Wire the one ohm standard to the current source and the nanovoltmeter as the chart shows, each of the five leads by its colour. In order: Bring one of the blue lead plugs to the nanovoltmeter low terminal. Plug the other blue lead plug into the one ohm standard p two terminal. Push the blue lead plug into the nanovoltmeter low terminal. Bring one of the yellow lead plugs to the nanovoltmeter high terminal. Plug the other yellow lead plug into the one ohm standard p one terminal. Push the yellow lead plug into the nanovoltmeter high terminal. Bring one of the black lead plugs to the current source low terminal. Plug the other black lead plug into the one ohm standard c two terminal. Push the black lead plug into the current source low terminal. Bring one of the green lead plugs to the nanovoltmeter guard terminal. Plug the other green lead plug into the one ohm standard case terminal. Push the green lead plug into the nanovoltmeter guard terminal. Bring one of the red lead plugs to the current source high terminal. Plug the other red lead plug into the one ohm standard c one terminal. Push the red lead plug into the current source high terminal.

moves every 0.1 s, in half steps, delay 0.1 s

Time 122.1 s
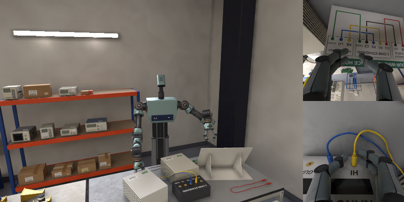C511 R473721576510598485579501561024t500479645i512520646m488520646e463670665 L627661618507590458600495507024t500521645i512480647m488480647e649650705

R494454512
R488432518
R484428522
R486422520498500502500
R490412514494500504500
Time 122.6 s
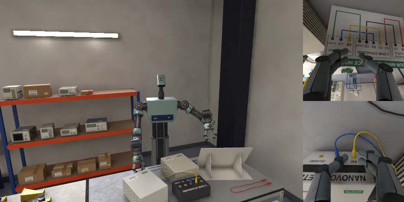C511 R471707580510598484579501561024t500479645i512520646m488520646e461671666 L627661618507590458600495507024t500521645i512480647m488480647e649650705

R494410508480500508500
R496424510460502512500
R496432512452506514500
R496426512454508512500
R498426510468508508500
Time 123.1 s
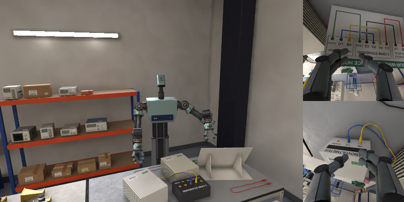C511 R469686582501590456580526555024t500479645i512520646m488520646e462676673 L627661618507590458600495507024t500521645i512480647m488480647e649650705

R498434506484504504500
R498456500
R498480498
R498494502500500500500
hold
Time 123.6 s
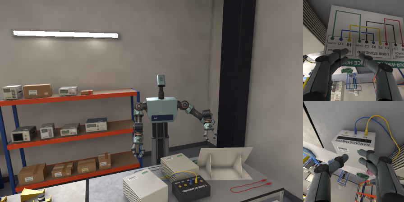C511 R469674582497585447580534549024t500479645i512520646m488520646e464676673 L627661618507590458600495507024t500521645i512480647m488480647e649650705

hold
hold
L488520514500484504500
L476544528500466510500
L462566544500450516500
